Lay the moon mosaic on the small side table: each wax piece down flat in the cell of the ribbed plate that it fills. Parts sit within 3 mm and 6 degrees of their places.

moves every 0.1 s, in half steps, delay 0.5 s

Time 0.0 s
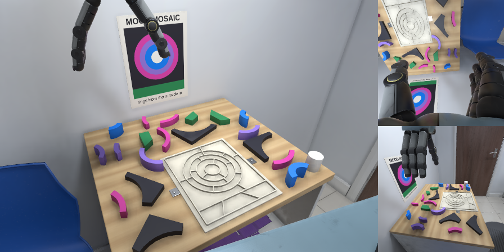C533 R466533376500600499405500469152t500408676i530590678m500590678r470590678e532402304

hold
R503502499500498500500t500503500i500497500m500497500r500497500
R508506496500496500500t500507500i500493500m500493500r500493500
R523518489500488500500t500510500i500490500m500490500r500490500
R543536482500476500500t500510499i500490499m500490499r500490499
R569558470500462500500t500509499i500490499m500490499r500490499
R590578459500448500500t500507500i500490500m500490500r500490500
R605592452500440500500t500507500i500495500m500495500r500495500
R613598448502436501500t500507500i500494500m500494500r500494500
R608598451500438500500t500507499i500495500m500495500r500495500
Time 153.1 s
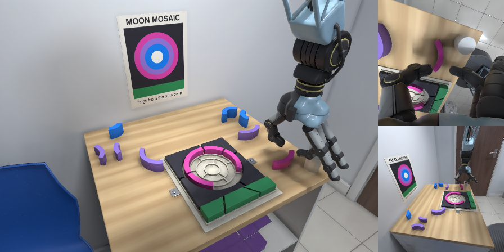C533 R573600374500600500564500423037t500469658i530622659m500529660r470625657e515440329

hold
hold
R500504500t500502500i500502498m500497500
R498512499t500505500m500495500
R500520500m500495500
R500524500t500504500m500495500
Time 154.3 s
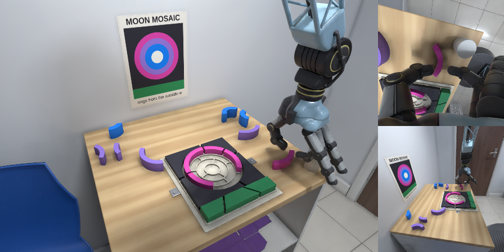C533 R574603374500600500560500420028t500473658i530622660m500524660r470625657e516443332

Rt500504499m500495499
Rt500504499m500495500
Rt500504500m500495500
Rt500500499m500499499r500499501
Rt500502498i500501499m500496497r500495504
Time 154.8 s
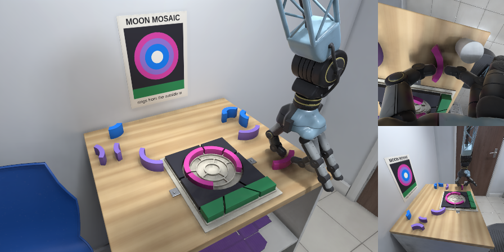C533 R574610374500600500560500420015t500478659i530621660m500516660r470625657e517446335

Ri500497502r500493506
Rt500503498i500495504m500495498r500493506
Ri500496503r500492506
Ri500499501r500492506
R500494500r500492506
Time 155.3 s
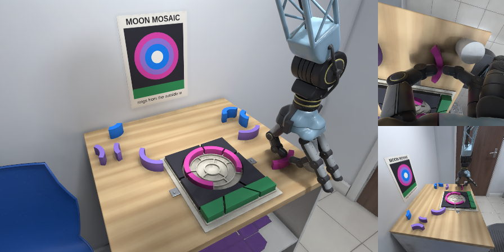C533 R573610374500600500561500420008t500481658i530621661m500512660r470625657e518446335

R500486500i500501499r500492505
R501468498
R501452498e485476473
R502442501i500497502r500496502e482472468
R498446499e486472469
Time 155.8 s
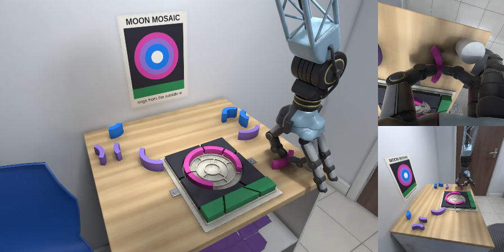C533 R573610374500600500560500420008t500481658i530612668m500512660r470613666e518447335

R493464495e490478475
R480480490e486486480
R458494480e476488474
R435498469
R412500456
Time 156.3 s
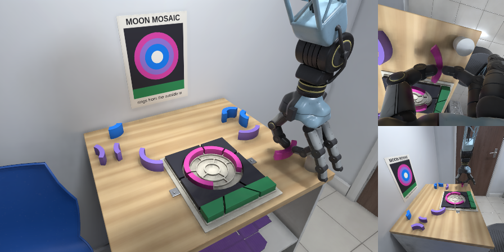C533 R573599374500600500561500420008t500480658i530611668m500512660r470604671e515441330

R396500448
R386500445
R386500445500498500500e441482429
R401500450
R421500460
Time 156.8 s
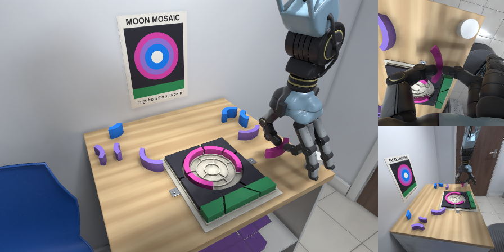C533 R563595369500600500561500420008t500480658i530609669m500512660r470603672e510436322

R450500475
R473502488
R489508496
R496516499
R500520500
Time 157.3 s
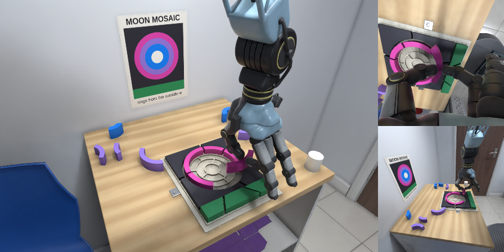C533 R537595357500600501561500421008t500480658i530609669m500512660r470603672e496430305

R500520500
R500514500
R500508500
hold
hold
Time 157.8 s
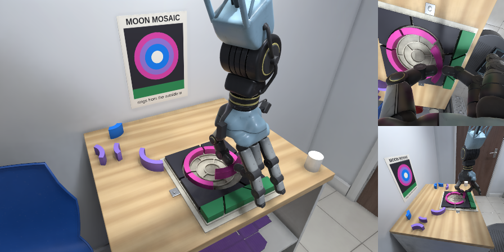C533 R530597353500600500561500421008t500480658i530609669m500512660r470603672e493430301

hold
hold
hold
hold
hold
hold
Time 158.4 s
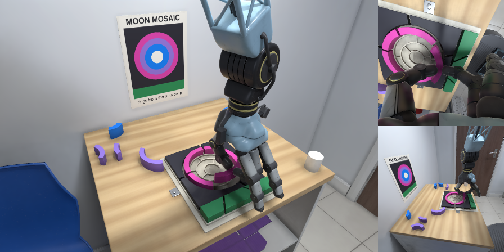C533 R530600353500600500561500421008t500480658i530609669m500512660r470603672e493432304

hold
R500506500
R501512498498500499500
R503520499497500497500
R503524499
R501522498
R501516498
R500510500
R500508500
R500508500
R500506500
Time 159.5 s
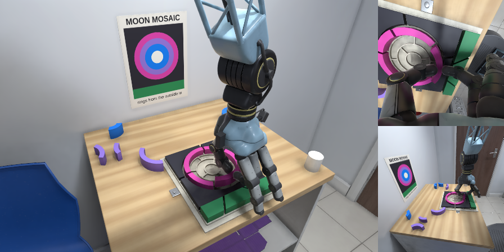C533 R530604353501600499561498421008t500480658i530609669m500512660r470603672e491436307

R500504500
R500502500
hold
hold
hold
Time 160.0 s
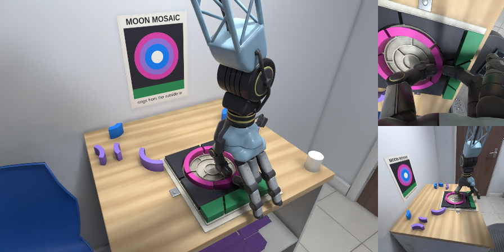C533 R530607353501600499561498421008t500480658i530609669m500512660r470603672e491438309

Rt500502499m500498499
Rt500501500m500499500
Rt500499500m500501500
R500498500
R500494500t500498500m500502500
R500488500t500497500i500504497m500505500r500506497
R500476500t500494500i500509493m500509500r500513492e491490479
R496466500498498499500t500492500i500511491m500511500r500515490e490484471
R479466505498490499500t500489501i500510492m500512500r500513490e488484468
R461476513497482501500t500493500i500507494r500509493e485492471
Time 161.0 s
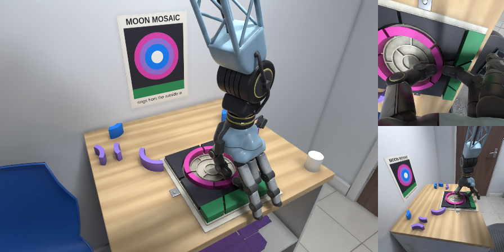C533 R530608353501600499561498421009t500480658i530609669m500512660r470603672e491438310

R434488522497470501500r500506495e475504476
R412496529495460502500t500500499i500502498e469514480
R396498534495452502500e464520482
R388500537495448502500i500501499r500501499
R385500538495446502500
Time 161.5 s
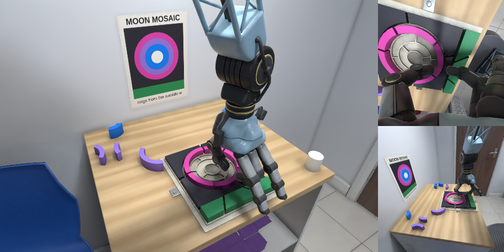C533 R529602353502600498563498423029t500472658i530620661m500524660r470618662e490434304

R385500538493446502500
R385500538494446500500
R383498538496446500500
R383500538496446500500e466542500
R385500538494446500500e465546502
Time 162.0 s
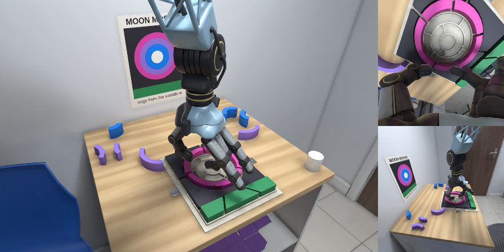C533 R506600361501600494587496451036t500469657i530624657m500528660r470624658e481438299

R385500538494448498500
R385500538494448498500
R389500535496448499500
R396500534496452499500
R413500527496462499500
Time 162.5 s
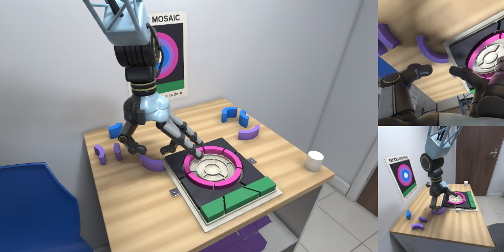C533 R475600371505599490600494500036t500469657i530624657m500528660r470624657e472448297

R437500521498470499500
R464500512500482500500
R481498506500492500500
hold
hold
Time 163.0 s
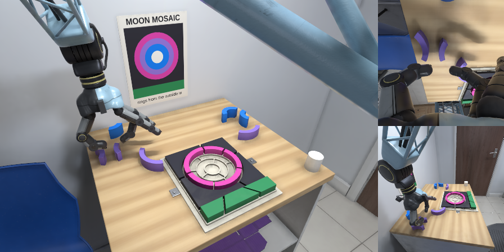C533 R446600381514598489589493546036t500469657i530624657m500528660r470624657e464462300

R502500501501500503500
hold
hold
hold
hold
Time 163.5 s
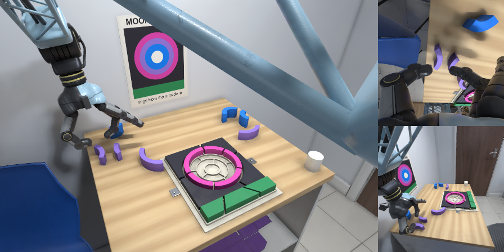C533 R436600385517598490580493559036t500469657i530624657m500528660r470624657e462468302

R500504500t500503500m500497500
R500510500t500505500m500495500
R500518500498502499500
R502520501m500495500
R502522501t500503500m500495500
R500522500m500495500
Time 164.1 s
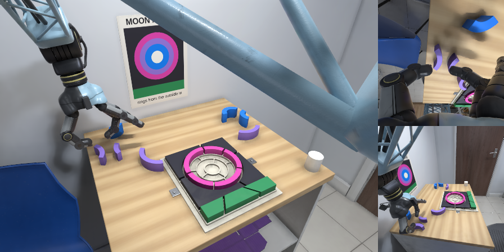C533 R436600385516598490580493559036t500469657i530624657m500528660r470624657e462467302

R500522500t500503500m500495500
R499518502t500504500m500495500
R500510500t500504500m500495500
R500506500t500504500m500495500
Rt500504500m500495500
